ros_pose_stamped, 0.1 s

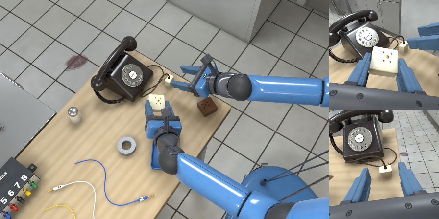R 574 -136 74, 89 -4 -46, -5 -100 0, 54. L 585 2 98, 60 -71 -38, -80 -52 -29, 50. Camera 302 429 1104, 23 -38 -90, -89 -46 -3
right_pose: {position: {x: 0.5739, y: -0.1363, z: 0.0740}, orientation: {x: 0.853, y: -0.019, z: 0.521, w: 0.013}}
right_gripper: {position: 0.0540}
left_pose: {position: {x: 0.5848, y: 0.0019, z: 0.0984}, orientation: {x: 0.688, y: -0.464, z: 0.537, w: 0.151}}
left_gripper: {position: 0.0496}

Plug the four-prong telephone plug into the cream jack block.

right_pose: {position: {x: 0.5823, y: -0.1365, z: 0.0617}, orientation: {x: 0.853, y: -0.019, z: 0.521, w: 0.013}}
left_pose: {position: {x: 0.5850, y: 0.0019, z: 0.0980}, orientation: {x: 0.688, y: -0.464, z: 0.537, w: 0.151}}
left_gripper: {position: 0.0397}
